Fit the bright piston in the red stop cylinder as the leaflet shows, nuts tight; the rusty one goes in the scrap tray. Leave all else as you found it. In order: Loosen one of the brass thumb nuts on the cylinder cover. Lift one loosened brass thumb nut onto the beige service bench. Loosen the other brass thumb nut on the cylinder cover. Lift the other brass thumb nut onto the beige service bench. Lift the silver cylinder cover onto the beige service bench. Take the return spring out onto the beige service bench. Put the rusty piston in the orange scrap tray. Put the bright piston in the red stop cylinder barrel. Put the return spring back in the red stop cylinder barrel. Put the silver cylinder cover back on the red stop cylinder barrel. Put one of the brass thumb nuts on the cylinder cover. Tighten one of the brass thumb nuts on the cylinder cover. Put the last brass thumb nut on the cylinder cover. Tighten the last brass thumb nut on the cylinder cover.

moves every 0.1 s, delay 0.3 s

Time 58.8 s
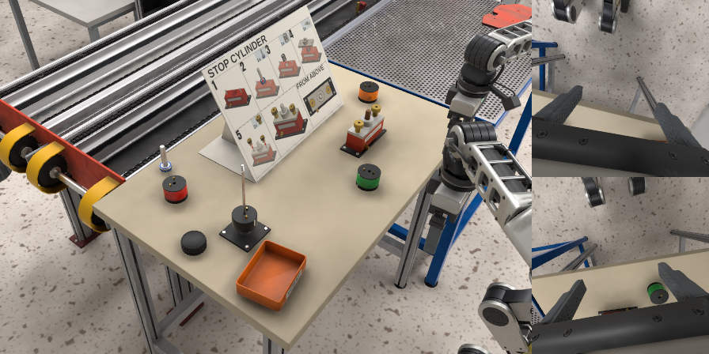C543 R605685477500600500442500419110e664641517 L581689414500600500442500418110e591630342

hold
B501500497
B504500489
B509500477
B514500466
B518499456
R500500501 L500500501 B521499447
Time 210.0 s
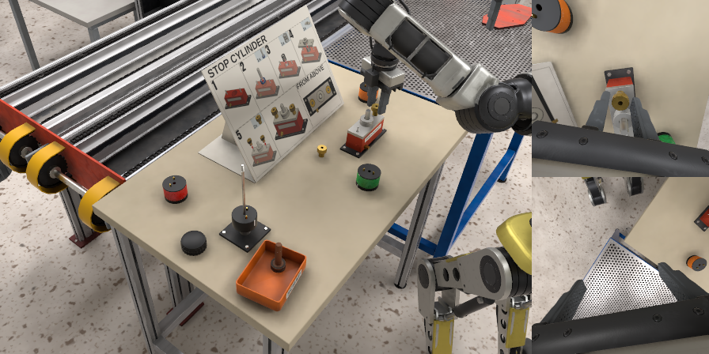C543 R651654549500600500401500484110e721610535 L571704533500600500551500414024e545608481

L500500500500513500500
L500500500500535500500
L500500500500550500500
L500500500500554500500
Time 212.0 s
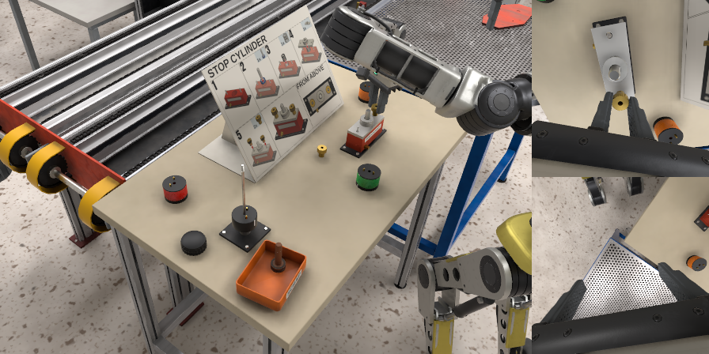C543 R651654549500600500401500484110e721610535 L571704533500600500471500596024e536621477

L500501500500555500500e501499501
L500501500500555500500
L500501500500555500500
L500501500500555500500
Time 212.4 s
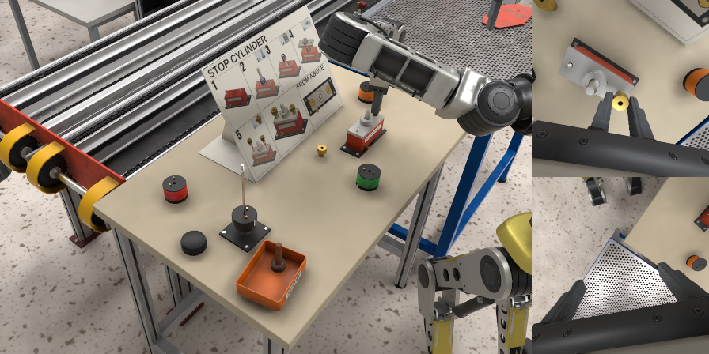C543 R651654549500600500401500484110e721610535 L571704533500600500552500586024e536622477

L500501500500555500500
L500501500500555500500
L500501500500542500500
L500501500500520500500
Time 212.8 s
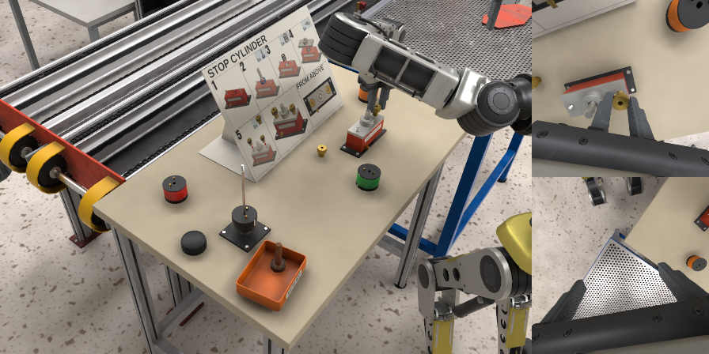C543 R651654549500600500401500484110e721610535 L571704533500600500600500509024e536623477

hold
hold
L500501500500500500510
L500501500500500500509
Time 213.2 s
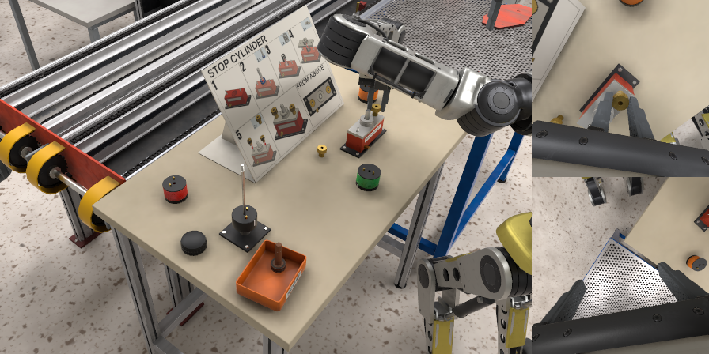C543 R651654549500600500401500484110e721610535 L571705533500600500598500480024e535623476

hold
hold
L500499501500496500500
L500499501500476500500
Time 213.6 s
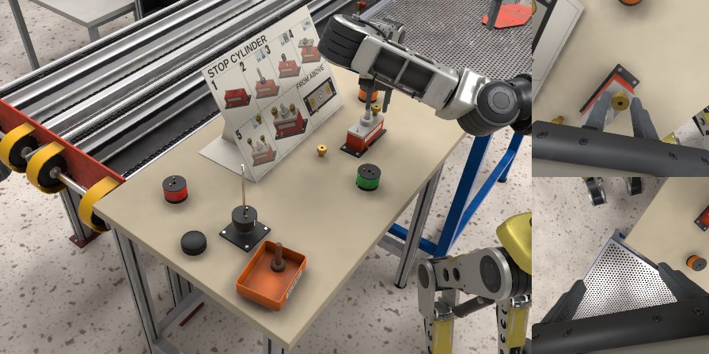C543 R651654549500600500401500484110e721610535 L571705533500600500598500480033e535623476

L500500500500456500500
L500500500500447500500
L501500500500445500500e502497502
L500500500500445500500
